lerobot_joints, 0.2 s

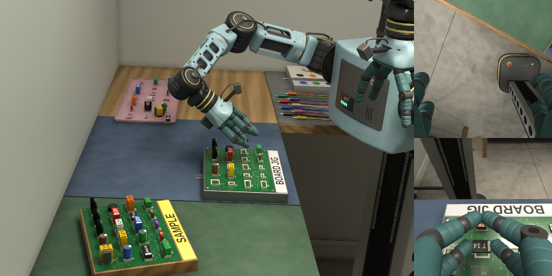R joints 109 21 -122 71 -18 98 153, 413 -64 103, -70 34 -63, 43 90 0, 0, tips 19 -8 130, 19 5 130, -19 16 131, -19 -19 131. L joints 168 47 -146 72 -51 116 -81, 403 403 355, 0 0 -100, 0 -100 0, 112, tips 19 66 131, 19 -66 131, -19 -66 131, -19 66 131. Torso joints 630. Base. Camera 1200 1217 755, -42 -81 -40, -90 44 5
{"right_j1.pos": 109.4, "right_j2.pos": 21.2, "right_j3.pos": -121.8, "right_j4.pos": 70.6, "right_j5.pos": -17.9, "right_j6.pos": 97.7, "right_j7.pos": 153.0, "right_grip.pos": 0, "right_thumb_x.pos": 18.7, "right_thumb_y.pos": -7.9, "right_thumb_z.pos": 130.3, "right_index_x.pos": 18.6, "right_index_y.pos": 5.3, "right_index_z.pos": 130.2, "right_middle_x.pos": -18.6, "right_middle_y.pos": 15.5, "right_middle_z.pos": 130.8, "right_ring_x.pos": -18.6, "right_ring_y.pos": -19.1, "right_ring_z.pos": 130.7, "left_j1.pos": 168.5, "left_j2.pos": 46.7, "left_j3.pos": -145.5, "left_j4.pos": 72.2, "left_j5.pos": -51.0, "left_j6.pos": 115.5, "left_j7.pos": -80.6, "left_grip.pos": 100, "left_thumb_x.pos": 18.6, "left_thumb_y.pos": 66.1, "left_thumb_z.pos": 131.1, "left_index_x.pos": 18.6, "left_index_y.pos": -66.1, "left_index_z.pos": 131.0, "left_middle_x.pos": -18.6, "left_middle_y.pos": -66.1, "left_middle_z.pos": 131.0, "left_ring_x.pos": -18.6, "left_ring_y.pos": 66.1, "left_ring_z.pos": 131.0, "t1.pos": 629.9, "forward.pos": 0.0, "left.pos": 0.0, "turn_left.pos": 0.0}

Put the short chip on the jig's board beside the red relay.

{"right_j1.pos": 109.4, "right_j2.pos": 21.4, "right_j3.pos": -121.8, "right_j4.pos": 70.8, "right_j5.pos": -17.9, "right_j6.pos": 97.5, "right_j7.pos": 153.0, "right_grip.pos": 0, "right_thumb_x.pos": 18.7, "right_thumb_y.pos": -6.0, "right_thumb_z.pos": 129.6, "right_index_x.pos": 18.6, "right_index_y.pos": 1.5, "right_index_z.pos": 128.9, "right_middle_x.pos": -18.6, "right_middle_y.pos": 10.7, "right_middle_z.pos": 129.2, "right_ring_x.pos": -18.6, "right_ring_y.pos": -14.8, "right_ring_z.pos": 129.5, "left_j1.pos": 168.5, "left_j2.pos": 46.7, "left_j3.pos": -145.5, "left_j4.pos": 72.2, "left_j5.pos": -51.0, "left_j6.pos": 115.5, "left_j7.pos": -80.6, "left_grip.pos": 100, "left_thumb_x.pos": 18.6, "left_thumb_y.pos": 66.1, "left_thumb_z.pos": 131.1, "left_index_x.pos": 18.6, "left_index_y.pos": -66.1, "left_index_z.pos": 131.0, "left_middle_x.pos": -18.6, "left_middle_y.pos": -66.1, "left_middle_z.pos": 131.0, "left_ring_x.pos": -18.6, "left_ring_y.pos": 66.1, "left_ring_z.pos": 131.0, "t1.pos": 629.9, "forward.pos": -0.1, "left.pos": 0.0, "turn_left.pos": 0.0}
